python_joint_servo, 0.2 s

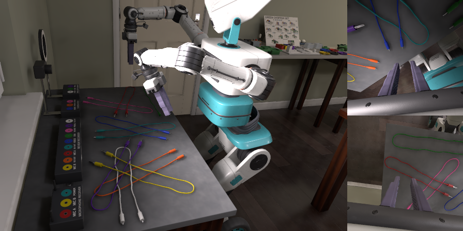R joints -22 119 26 95 -63 88 -163, 419 -439 921, 0 0 -100, 0 100 0, 30. L joints 110 3 -110 85 -48 96 40, 327 26 840, -42 26 -87, -55 -83 2, 30. Torso joints 215. Base. Camera 668 994 1370, -31 -82 -47, -95 31 9
right.servo_j([-0.391, 2.081, 0.450, 1.654, -1.102, 1.544, -2.853])
right.gripper.move(0.030)
left.servo_j([1.914, 0.048, -1.912, 1.478, -0.834, 1.679, 0.696])
left.gripper.move(0.030)
torso.move(0.215)
base.move(0.000, 0.000, 0.000)

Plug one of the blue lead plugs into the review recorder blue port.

left.servo_j([1.910, 0.039, -1.900, 1.473, -0.865, 1.684, 0.696])
